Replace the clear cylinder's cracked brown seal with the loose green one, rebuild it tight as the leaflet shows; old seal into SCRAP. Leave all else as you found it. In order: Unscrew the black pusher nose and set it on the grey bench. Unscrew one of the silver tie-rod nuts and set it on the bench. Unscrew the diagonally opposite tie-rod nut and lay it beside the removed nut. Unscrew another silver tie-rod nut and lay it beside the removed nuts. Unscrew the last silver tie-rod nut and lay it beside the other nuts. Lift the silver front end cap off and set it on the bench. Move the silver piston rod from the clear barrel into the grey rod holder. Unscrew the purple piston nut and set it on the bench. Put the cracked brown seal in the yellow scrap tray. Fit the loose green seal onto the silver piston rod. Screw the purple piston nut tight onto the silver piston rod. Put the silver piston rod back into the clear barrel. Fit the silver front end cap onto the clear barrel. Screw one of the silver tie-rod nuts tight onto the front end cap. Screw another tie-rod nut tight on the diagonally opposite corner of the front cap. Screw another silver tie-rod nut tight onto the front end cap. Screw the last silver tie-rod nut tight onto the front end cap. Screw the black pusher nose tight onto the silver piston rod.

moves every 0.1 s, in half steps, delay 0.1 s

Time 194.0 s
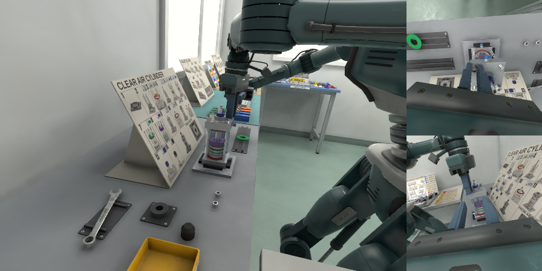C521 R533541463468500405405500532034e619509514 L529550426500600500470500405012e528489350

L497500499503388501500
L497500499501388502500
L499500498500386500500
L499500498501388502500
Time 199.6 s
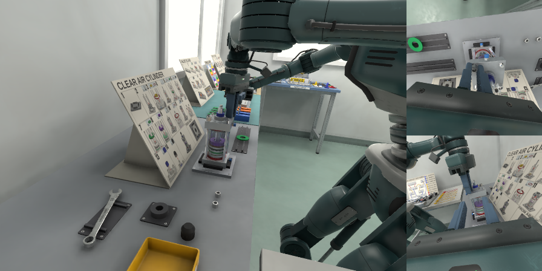C521 R533541463468500405405500532034e619508514 L529549426500600500465500406012e528488350

L500500500501386502500
L500500500503386501500
L500500500503386501500
L500500500502386499500
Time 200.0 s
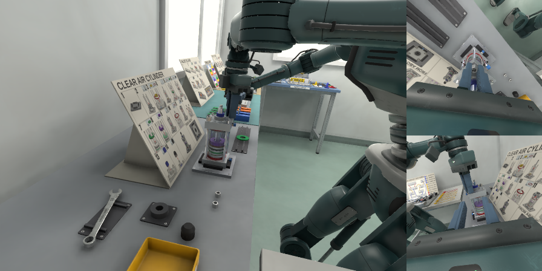C521 R533541463468500405405500532034e619508514 L529549426500600500549500413012e528488350

L500500500502386499500
L500500500503386501500
L500500500503386501500
L500500500501386502500
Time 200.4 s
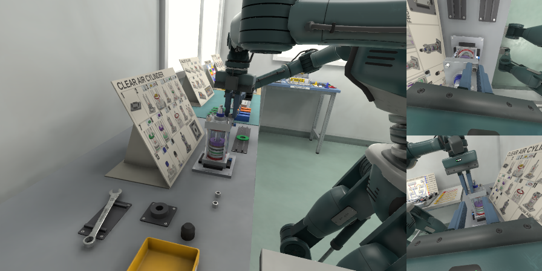C521 R533541463468500405405500532034e619508514 L529549426500600500598500482012e528489350

L500500500501386502500
L500500500501386502500
L500500500501384502500
L500500500503386501500
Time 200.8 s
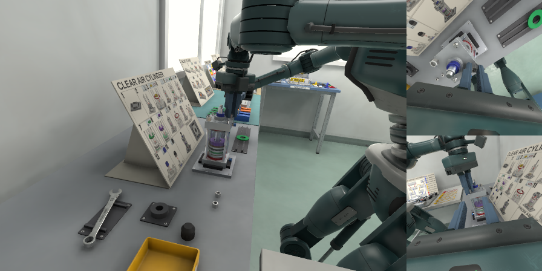C521 R533541463468500405405500532034e619508514 L529549426500600500569500572012e528489350

L498500501503388501500
L500500500501386502500
L500500500501384502500
L500500500502386499500
